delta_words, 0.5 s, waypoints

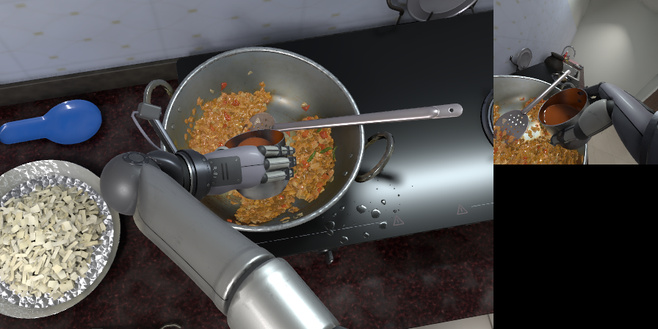R 7 671 267, 28 88 39, 96 -29 -2, 79, tips 12 -7 104, 17 87 105, 3 82 105, -11 81 103. Camera 1000, -1 93 36, 100 1 0

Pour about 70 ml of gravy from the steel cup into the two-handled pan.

R left 1 down 2 away 6 tipnear 13 tipright 4 close 15t501531501i499487503m500490500r500496500
